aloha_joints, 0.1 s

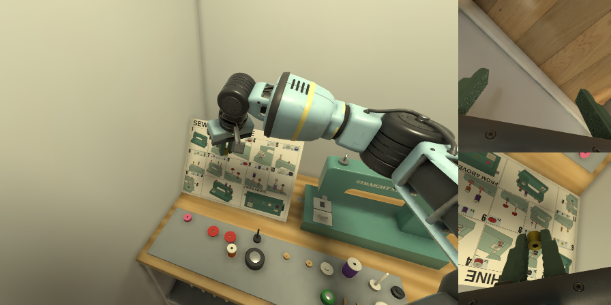R joints 107 28 -81 83 72 -84 47, 621 -138 1040, 34 4 -94, -13 99 0, 17. L joints 3 8 0 33 2 -15 90, 45 355 372, 3 12 -99, -100 1 -3, 110. Torso joints 465. Base. Head -15 38. Camera 159 -22 1397, 76 -21 -61, -26 -96 0
[0.046, 0.131, -0.003, 0.578, 0.029, -0.268, 1.579, 1.00, 1.865, 0.485, -1.422, 1.453, 1.261, -1.460, 0.827, 0.15, 0.465, 0.000, 0.000, 0.000, -0.266, 0.656]

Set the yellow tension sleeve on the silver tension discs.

[0.044, 0.130, 0.000, 0.583, 0.024, -0.270, 1.581, 1.00, 1.865, 0.489, -1.421, 1.457, 1.261, -1.459, 0.827, 0.12, 0.465, -0.002, -0.003, -0.058, -0.267, 0.656]
